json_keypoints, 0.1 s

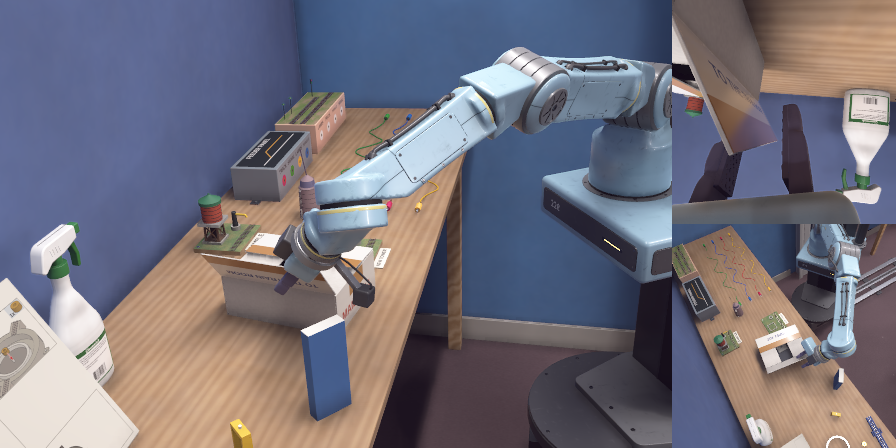R 775 212 115, 40 -51 -76, 53 81 -26, 31. Base. Camera 928 1112 642, -23 -87 -44, -95 29 -8
{"arm": {"points": [727.4, 273.4, 206.6, 761.9, 191.5, 122.0, 788.8, 232.3, 108.7]}, "base": [0.0, 0.0, 0.000]}

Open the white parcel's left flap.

{"arm": {"points": [729.0, 269.3, 205.8, 766.7, 197.8, 113.0, 793.5, 244.6, 103.9]}, "base": [0.0, 0.1, 0.000]}
